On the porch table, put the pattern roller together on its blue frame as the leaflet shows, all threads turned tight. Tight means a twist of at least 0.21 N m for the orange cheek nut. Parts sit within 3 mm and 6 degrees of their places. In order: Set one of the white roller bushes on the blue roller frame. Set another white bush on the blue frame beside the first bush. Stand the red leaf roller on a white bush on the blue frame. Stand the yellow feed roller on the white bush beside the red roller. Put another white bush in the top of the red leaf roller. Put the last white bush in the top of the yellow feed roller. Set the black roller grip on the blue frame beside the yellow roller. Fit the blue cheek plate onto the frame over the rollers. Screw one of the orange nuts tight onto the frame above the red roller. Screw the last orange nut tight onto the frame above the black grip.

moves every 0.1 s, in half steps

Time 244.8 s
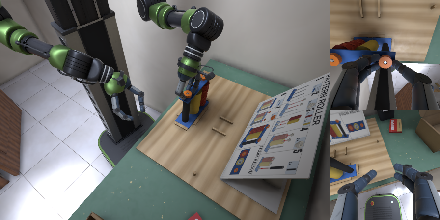C551 R470627353547570447426500433037t500472646i512527647m488527646e354567406 L516623371500600501442501418026t500524644i512481646m488481646e483582458

L500498500498376498500
L500498500498376498500
L502498500496400499500t500499501i500502500m500503500
L502498498496440499500t500487497i500511496m500511496
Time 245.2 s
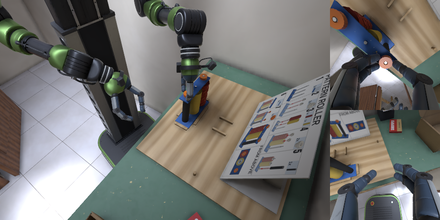C551 R470627353547570447426500433037t500472646i512527647m488527646e354567406 L516623371499600501510501400026t500525643i512481646m488482646e479582466

Lt500477492i500519493m500519493
L500498500t500475489i500520492m500521491
Lt500475489i500521492m500522491
Lt500481492i500517494m500518493
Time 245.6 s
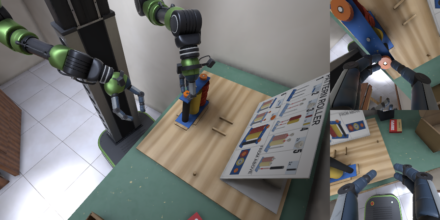C551 R470627353547570447426500433037t500472646i512527647m488527646e354567406 L516623371500600500520500402019t500521643i512484645m488484645e479582467

Lt500485495i500513495m500514495
Lt500486495i500513495
L500498500500508500500t500486496i500512496m500513496
L500498500500540500500
L498498500500578500500t500486496m500512496
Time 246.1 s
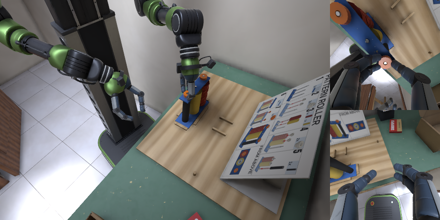C551 R470627353547570447426500433037t500472646i512527647m488527646e354567406 L516623371500600501508501400020t500522644i512484646m488484646e479582466

L498500500500606500500t500487496i500511496
L498500500498618500500t500488496m500511496
L498498500498622500500i500510496m500510496
L498498502498622500500t500489496
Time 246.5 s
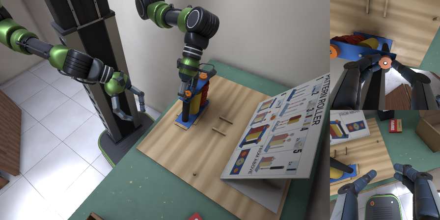C551 R470627353547570447426500433037t500472646i512527647m488527646e354567406 L516623371501600500442501418020t500522644i512484646m488484646e482582460

L498498500500622502500i500509497
L498498500500614502500t500491497i500508497m500508497
L498498500500582502500t500497499i500503499m500503499
L496498502500538502500t500501500i500499500m500499500
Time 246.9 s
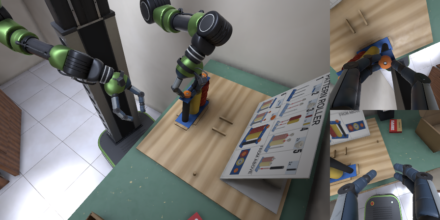C551 R470627352547570447426500433037t500472646i512527647m488527646e354567406 L516623371500600500406500465022t500522644i512483646m488483646e488582450

L496500502500476500500t500502500i500498500m500498500
L498500502500424500500t500503500i500498500m500498500
L498500502500392500500
L498498502500380500500t500501500
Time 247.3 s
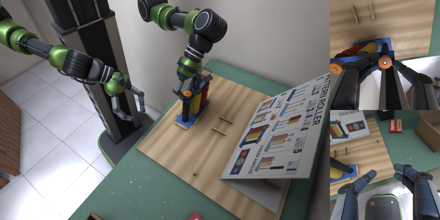C551 R470627353547570447426500433037t500472646i512527647m488527646e354567406 L516623371500600501428500431027t500525644i512480646m488481646e485582455

L500498500500376500500t500497500
L500498500498376498500t500497500
L502498500498376498500t500499500i500497500m500495500
L502498500496384499500t500503501i500502500m500501500
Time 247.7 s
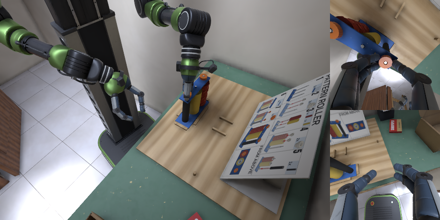C551 R469627353547570447426500433037t500472646i512527647m488527646e354567406 L516624372499600502493502400028t500524644i512479646m488479646e480582463

L502498500496418499500t500495499i500505499m500506499
Lt500484495i500513496m500515496
Lt500474489i500519492m500521492
L500498500500506498500t500474488i500520492m500521491
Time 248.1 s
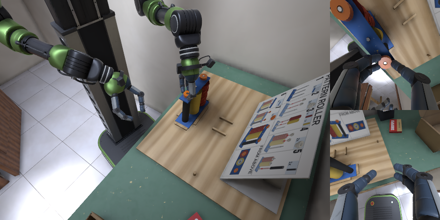C551 R470627353547570447426500433037t500472646i512527647m488527646e354567406 L516624371499600500520500402020t500521644i512484645m488484646e479582467

L500498502500542498500t500475489
L500498502500578500500t500477490i500518493m500519492
L500498502500606500500t500478491
L498498502498618500500t500479492i500517494m500518493
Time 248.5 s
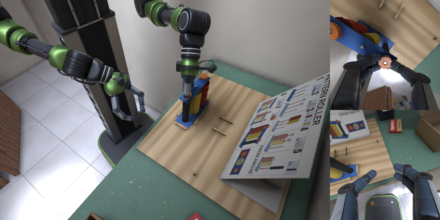C551 R469627353547570447426500433037t500472646i512527647m488527646e354567406 L516624371500600501475501403019t500521644i512484645m488484646e480582464

L498498502498622500500i500516494m500517493
L498498502498622502500t500480492
L498498500500622502500i500515494m500516494
L498498500500614502500t500485495i500511496m500512496
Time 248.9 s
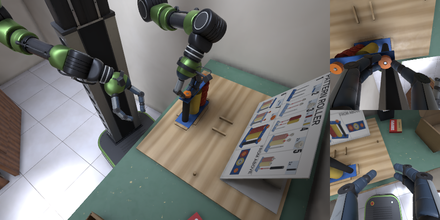C551 R470627353547570447426500433037t500472646i512527647m488527646e354567406 L516624371501600500417501444020t500521644i512484646m488484646e485582455

L498496500500582502500t500495499i500504499m500504499
L498498502500538502500t500501500i500499500m500499500
L498498502500476502500t500502500i500498500m500498500
L498498502500424500500t500503500i500498500
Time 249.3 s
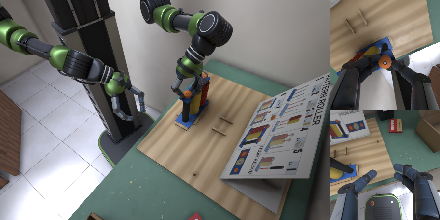C551 R470627352547570447426500433037t500472646i512527647m488527646e354567406 L516624371500600500410500457025t500523644i512481646m488482646e488582450

L498498502500392500500
L498498500500380500500
L500498500498378500500t500499500i500499500m500498500
L500498500498376498500t500498500i500497500m500495500
